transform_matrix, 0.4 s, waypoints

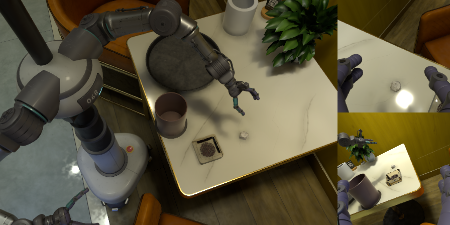R 274 -281 1036, 68 73 -7, 66 -65 -38, 83, tips 0 -50 96, 8 49 97, -8 49 97. L 553 233 996, 81 -15 -57, -27 -95 -14, 60, tips 0 36 96, 8 -35 97, -8 -35 97. Camera 522 -291 1855, -21 40 -89, 90 45 -1
right matrix: 0.319 0.656 0.684 0.274 -0.211 -0.654 0.726 -0.281 0.924 -0.376 -0.070 1.036; gripper: 0.083; thumb: 0.000 -0.050 0.096; index: 0.008 0.049 0.097; middle: -0.008 0.049 0.097
left matrix: 0.526 -0.274 0.805 0.553 -0.271 -0.951 -0.146 0.233 0.806 -0.142 -0.574 0.996; gripper: 0.060; thumb: 0.000 0.036 0.096; index: 0.008 -0.035 0.097; middle: -0.008 -0.035 0.097

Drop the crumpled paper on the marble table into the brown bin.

right matrix: 0.319 0.656 0.684 0.273 -0.211 -0.654 0.726 -0.281 0.924 -0.376 -0.070 0.936
left matrix: 0.526 -0.274 0.805 0.553 -0.271 -0.951 -0.146 0.233 0.806 -0.141 -0.575 0.895; gripper: 0.061; index: 0.008 -0.036 0.097; middle: -0.008 -0.036 0.097
